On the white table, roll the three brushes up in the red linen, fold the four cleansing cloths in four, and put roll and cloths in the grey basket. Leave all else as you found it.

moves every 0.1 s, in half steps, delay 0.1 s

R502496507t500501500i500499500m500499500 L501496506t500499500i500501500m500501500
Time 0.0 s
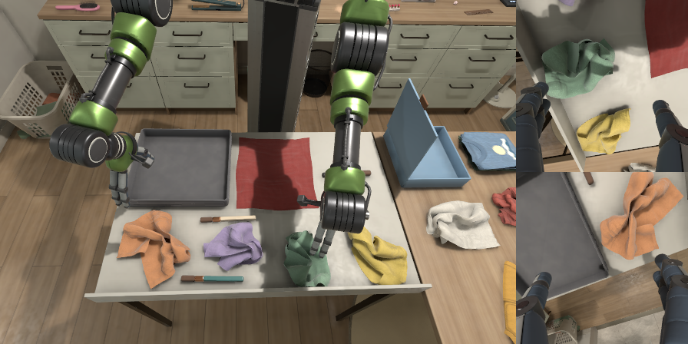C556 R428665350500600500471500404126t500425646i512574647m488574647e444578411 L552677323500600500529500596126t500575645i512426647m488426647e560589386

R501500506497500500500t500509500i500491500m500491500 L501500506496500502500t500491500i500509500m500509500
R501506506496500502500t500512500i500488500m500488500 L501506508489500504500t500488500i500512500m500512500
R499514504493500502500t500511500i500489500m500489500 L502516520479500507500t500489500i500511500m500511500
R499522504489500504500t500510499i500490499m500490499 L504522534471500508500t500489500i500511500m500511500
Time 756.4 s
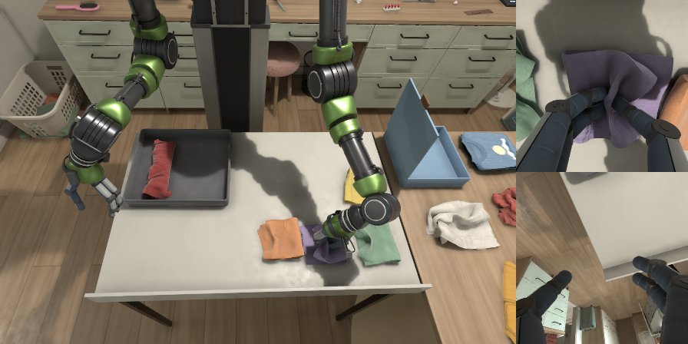C556 R403674332501591458598491484077t500452645i512546646m488546646e434628438 L564709323500600500400500497000t500517644i512499646m488501646e555621399

L496480505m500510495
L493474502i500508496
L489472501t500489496
L486474502
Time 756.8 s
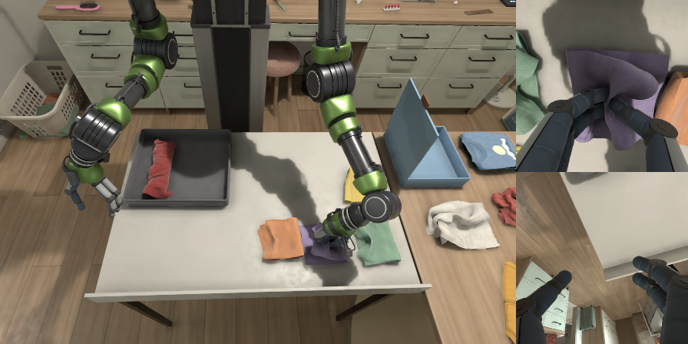C556 R403674332501591458598491484077t500452645i512546646m488546646e434628438 L563706323500600500400500497000t500516644i512501645m488501646e554622401

L486478502
L487484500
L489488501
hold
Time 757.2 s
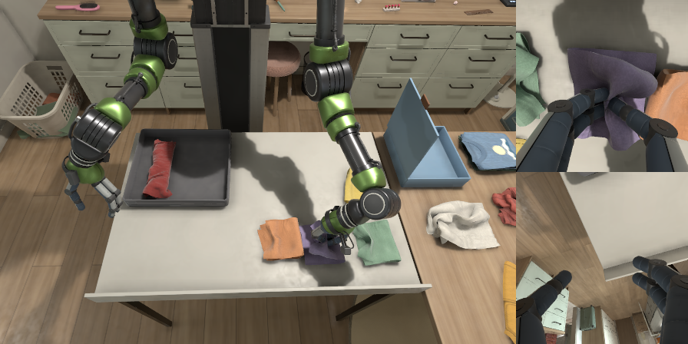C556 R403674332501591458598491484077t500452645i512546646m488546646e434628438 L561703323500600500400500497000t500516644i512501645m488501646e553623403

hold
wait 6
L498502503
L493506502
L489514501500500503500
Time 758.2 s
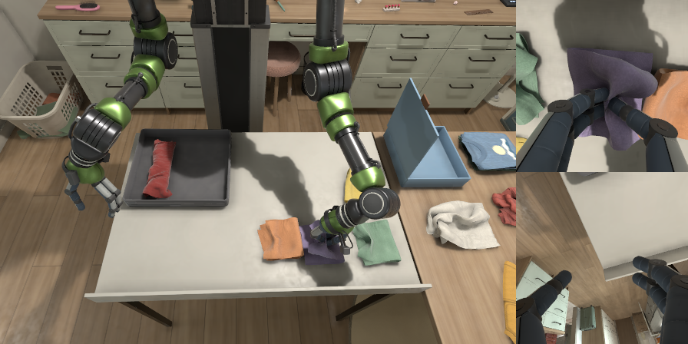C556 R403674332501591458598491484077t500452645i512546646m488546646e434628438 L560702323500600500400500497000t500516644i512501645m488501646e553623403

L487520500
L490522500
L494522501500500503500
L499518502
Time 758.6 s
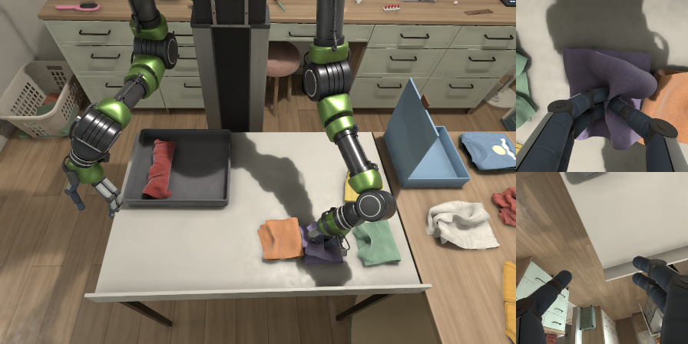C556 R403674332501591458598491484077t500452645i512546646m488546646e434628438 L559706323499600500400499497000t500516644i512501645m488501646e553622401

L499514502499500504500
hold
hold
hold
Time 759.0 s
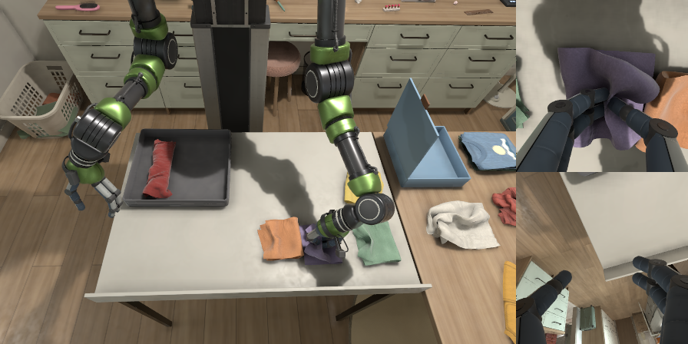C556 R403674332501591458598491484077t500452645i512546646m488546646e434628438 L558708323497600500400497497000t500516644i512501645m488501646e553622400

hold
L500500503t500490497i500506497m500508496
L500502503500500497500t500493499i500499499m500500499
Lt500496501i500491501m500491500
Lt500498501i500488501m500488500
L499500502t500499501i500489501m500489500
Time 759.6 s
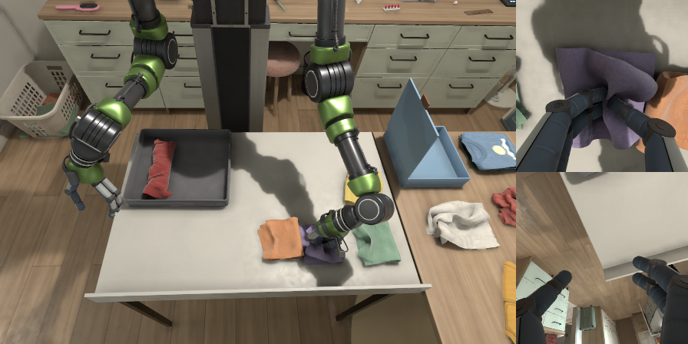C556 R403674332501591458598491484077t500452645i512546646m488546646e434628438 L558708323498600500400498497001t500513644i512495646m488495646e553622401

Lt500500502i500492501m500491501
Lt500500501i500497501m500497501
Li500501500
Li500501500m500502500
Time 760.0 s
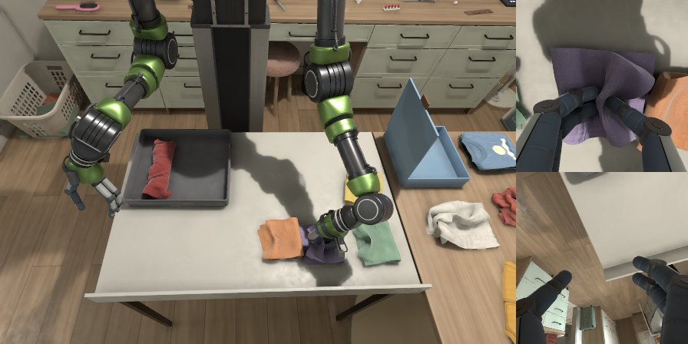C556 R403674332501591458598491484077t500452645i512546646m488546646e434628438 L558709323498600500400498497008t500513646i512487647m488487647e553622401

hold
Lm500501500
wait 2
L500500503
L499504502
L499508502500498503500
hold
L500506503
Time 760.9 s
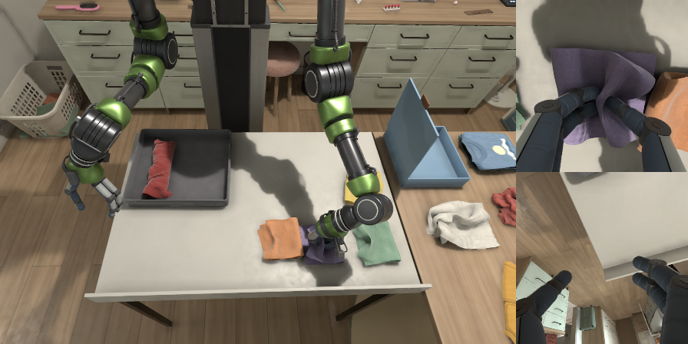C556 R403674332501591458598491484077t500452645i512546646m488546646e434628438 L558709323498600500400498497008t500513646i512487647m488488647e553622400

L500506503500500500500
hold
Lt500500499
L499504502
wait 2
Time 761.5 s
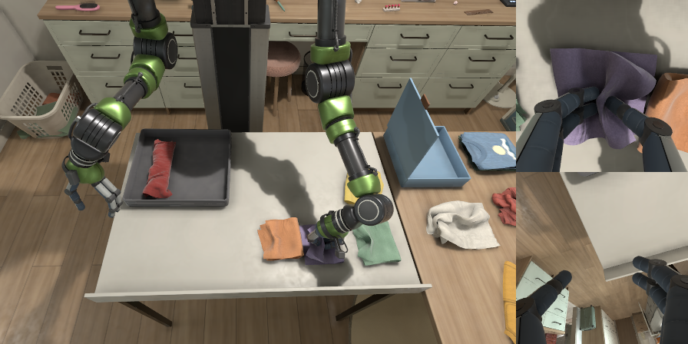C556 R403674332501591458598491484077t500452645i512546646m488546646e434628438 L558709323497600500400497497008t500513645i512488646m488488646e554622400

Lt500509500i500499500m500499500
Lt500511501
Lt500511502
Lt500513502
Lt500512501
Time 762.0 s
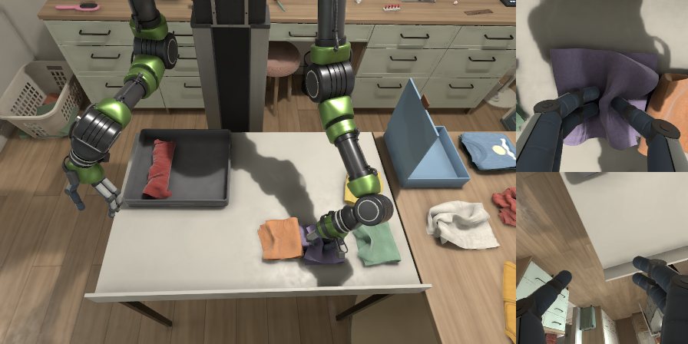C556 R403674332501591458598491484077t500452645i512546646m488546646e434628438 L558709323497600500400497497017t500522646i512488646m488489646e554622400

Lt500511501
Lt500511500
Lt500511500
Lt500511500
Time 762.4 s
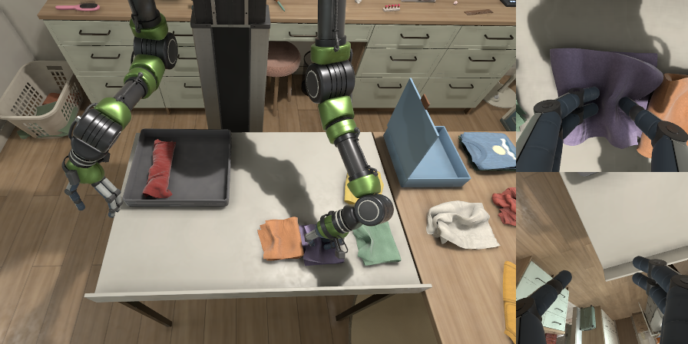C556 R403674332501591458598491484077t500452645i512546646m488546646e434628438 L558709323497600500400497497026t500532646i512488646m488489646e554621400

Lt500511500
hold
hold
hold
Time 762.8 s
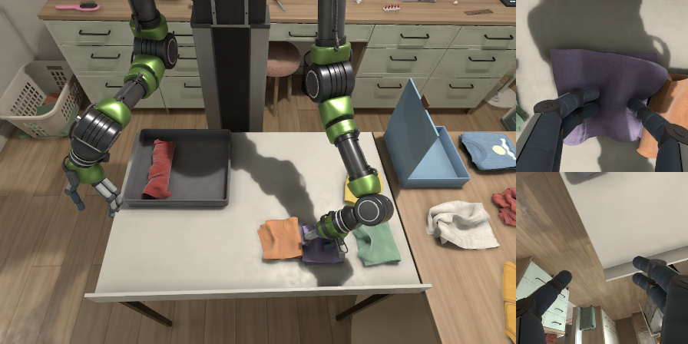C556 R403674332501591458598491484077t500452645i512546646m488546646e434628438 L558709323497600500400497497037t500543646i512488646m488489646e554621400

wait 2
L500492503
L499484504
L499476504
L499472504
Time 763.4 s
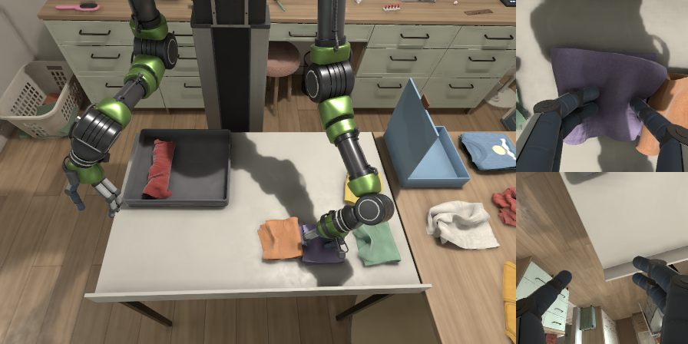C556 R403674332501591458598491484077t500452645i512546646m488546646e434628438 L558708323497600500400497497040t500545646i512488646m488488646e553622401

L499476502t500500499
hold
hold
hold
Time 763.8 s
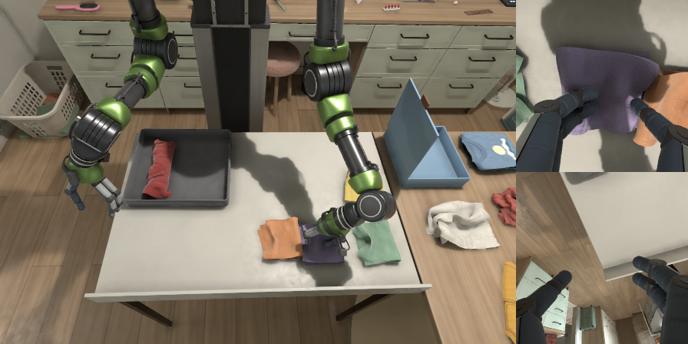C556 R403674332501591458598491484077t500452645i512546646m488546646e434628438 L558705323497600500400497497040t500545645i512487646m488488646e553622402

L502494501500492500500t500492501i500493501m500492501
L504488501500482497500t500493500i500476500m500475500
L509482502500470497500i500479500m500479500
L510478503501462496500i500483500m500483500
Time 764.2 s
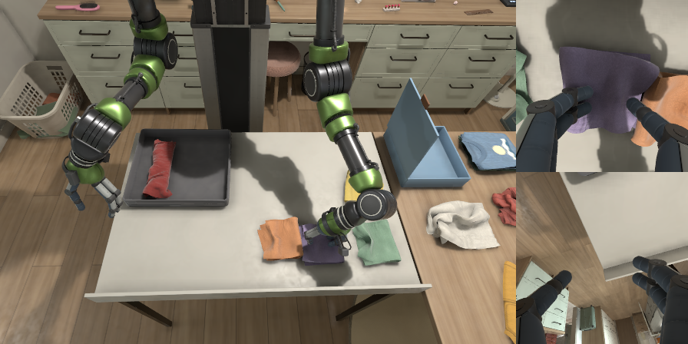C556 R403674332501591458598491484077t500452645i512546646m488546646e434628438 L559704323498600500401498489051t500539646i512471647m488471647e552623404

L512478502500456497500
L512482502500454497500i500496500m500496500
L512488502500452497500
L512494502498452499500
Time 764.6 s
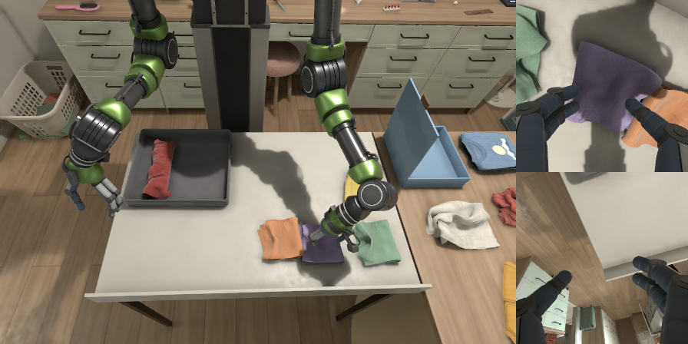C556 R403674332501591458598491484077t500452645i512546646m488546646e434628438 L561701323500600500407500465058t500538645i512464647m488463647e551625409

L512496502500452500500
L512498504500454500500
L512496504500454500500
L512496504498454499500
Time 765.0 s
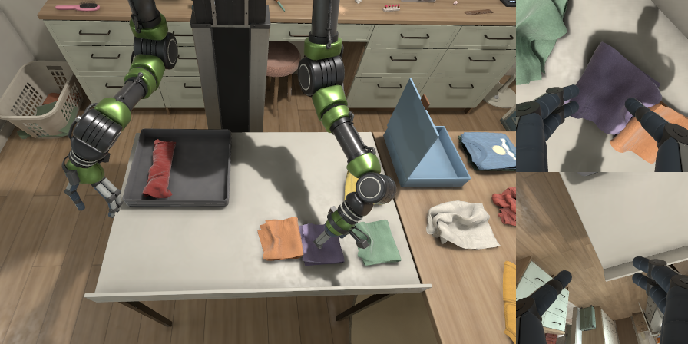C556 R403674332501591458598491484077t500452645i512546646m488546646e434628438 L563700323500600500419500441058t500538645i512463647m488463647e550626413

L510498503498452499500
L510498503500452500500
L509498502500452500500
L509498502500454500500
